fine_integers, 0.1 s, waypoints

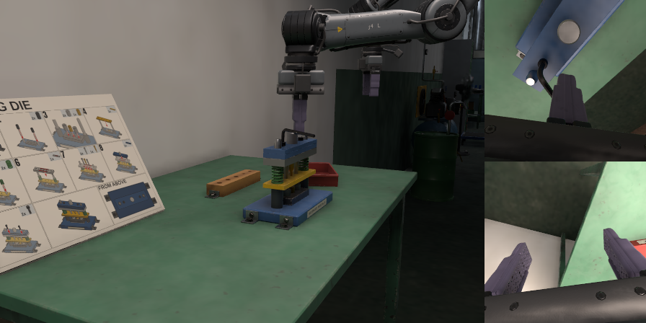R 244 -306 1102, 0 0 -100, 0 100 0, 94. L 550 347 1047, 0 0 -100, -100 -4 0, 0. Base. Camera 646 1361 1160, 3 -98 -18, -100 -3 0
24448,-30628,110196,-6,-31416,10,9400,55017,34685,104722,22601,-21818,39,0,0,0,0

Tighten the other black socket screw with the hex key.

24449,-30618,110198,-5,-31416,10,9400,56534,36190,104731,22598,-21832,21,0,-5,-31,-11
